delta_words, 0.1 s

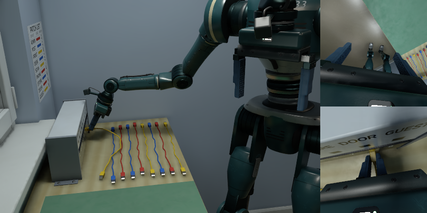R -322 552 1344, -49 87 -7, -15 0 99, 14. L 192 188 573, 0 100 0, -73 0 68, 110. Base. Camera 615, -1 33 94, 100 4 0

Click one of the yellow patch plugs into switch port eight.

R left 1 down 1 near 1 tipnear 1 open 10 L right 0 B500500500
